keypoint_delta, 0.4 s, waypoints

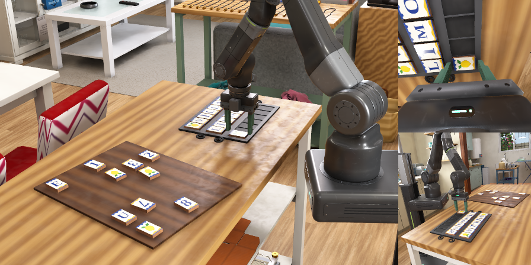R 108 804 1699, 0 100 1, 90 0 -45, 64. Camera 834, -1 43 90, 100 2 0

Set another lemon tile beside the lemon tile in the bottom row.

R478468455502501502500501498
